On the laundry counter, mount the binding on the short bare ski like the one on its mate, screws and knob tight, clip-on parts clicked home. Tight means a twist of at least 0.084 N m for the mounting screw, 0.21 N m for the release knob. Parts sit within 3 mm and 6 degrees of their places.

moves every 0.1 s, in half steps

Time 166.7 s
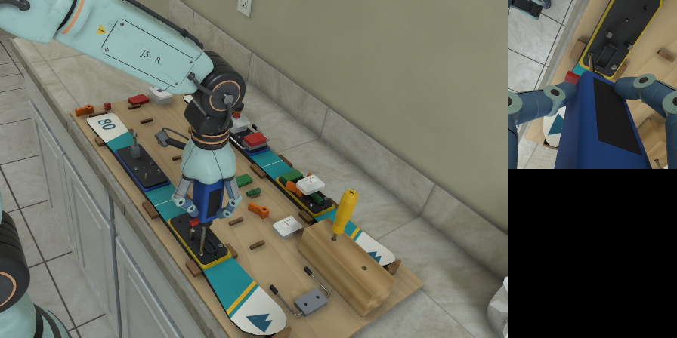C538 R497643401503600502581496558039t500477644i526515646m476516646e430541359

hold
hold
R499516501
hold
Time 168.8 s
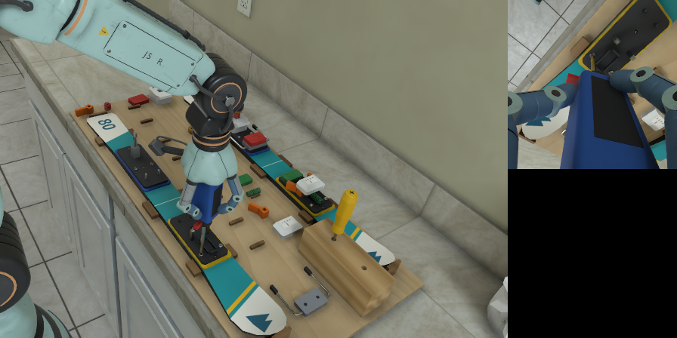C538 R497643401502600502564497577038t500478643i530508645m481520645e431541359

R499498501501510501500
R499496501501498501500
R499496501501486501500
R499494501501496501500
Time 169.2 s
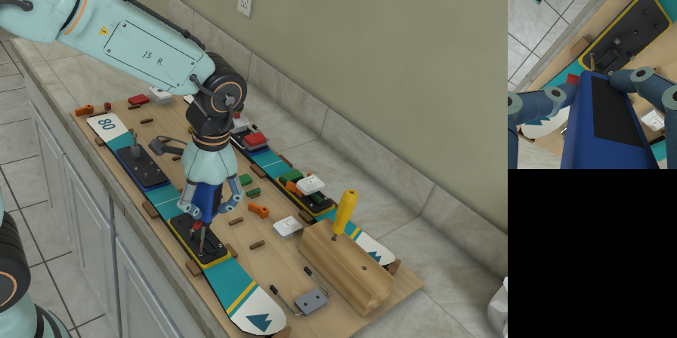C538 R497643401502600502562497578038t500478643i530508645m481520645e431541359

R499492501501510501500i450478459m541470460
R499492501501506501500
R500492500
R499494499501518501500
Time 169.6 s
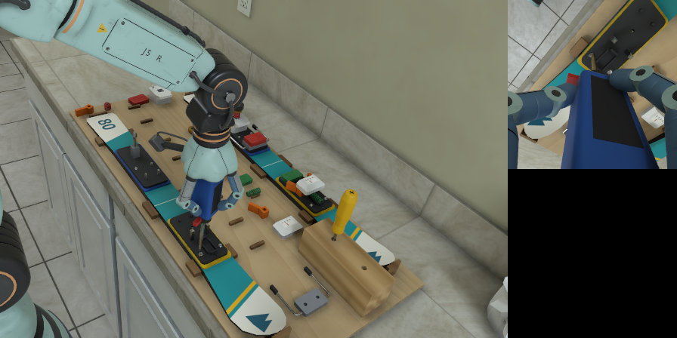C538 R497642401502600503566497575038t500478643i531507645m482520644e430541359

R499496499501540501500
R500496500500532500500
hold
R500498500500502500500
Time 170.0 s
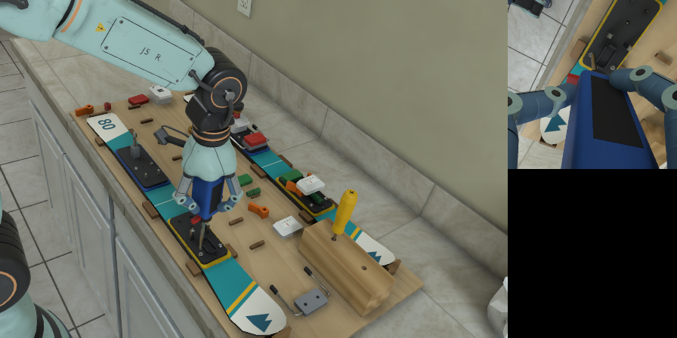C538 R497641401502600503579497562038t500478643i531507645m482520644e430540359

hold
R500496500
R508474500
R523450497500502500500
R552436493500506500500
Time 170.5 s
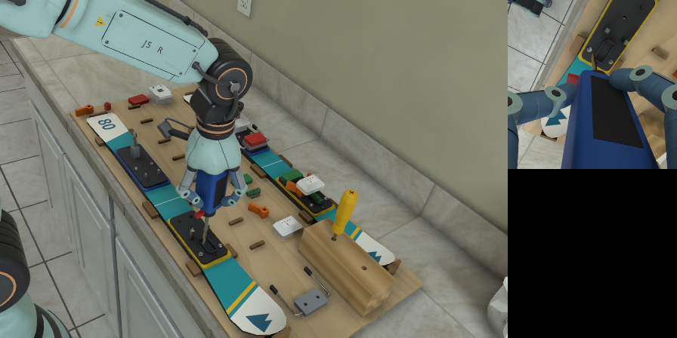C538 R499636401502600503579497561038t500478643i531507645m482520644e429540359

R582436489500508500500
R603446488499508499500
R612462488499510499500
R615474488499512499500
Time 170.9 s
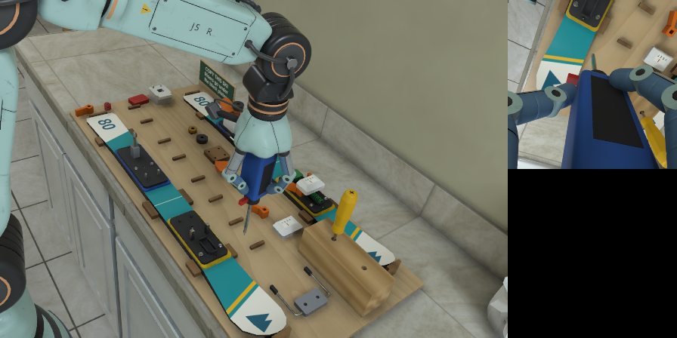C538 R520624398502600502583497556038t500478643i531507645m482520644e441543364

R616484486499512499500
R617492485500510497500
R617498485500510497500
R617500485500512497500
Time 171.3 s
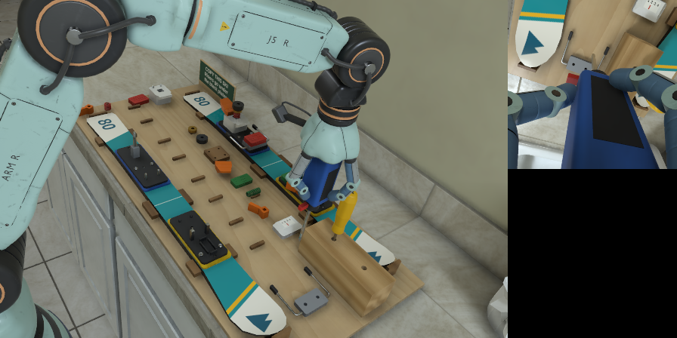C538 R545622395502600502587497548038t500478643i531507645m482520644e462550369

R616502486500510497500
R615508488500508497500
R608518489500508497500
R576530492
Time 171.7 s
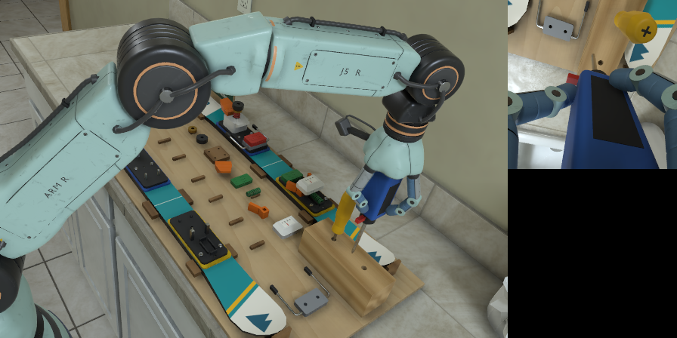C538 R570624392503600501591497542038t500478643i531507645m482520644e484566371

R541534496500502497500
R513520499
hold
hold
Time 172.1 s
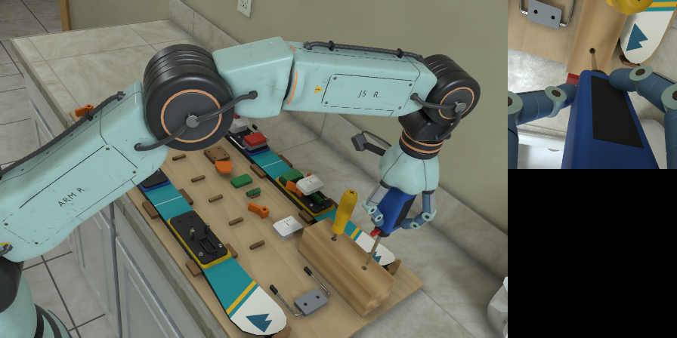C538 R576629392504600501591496541038t500478643i531507645m482520644e489571372

R500498500
R500500500
R499506501500502500500
R499512501
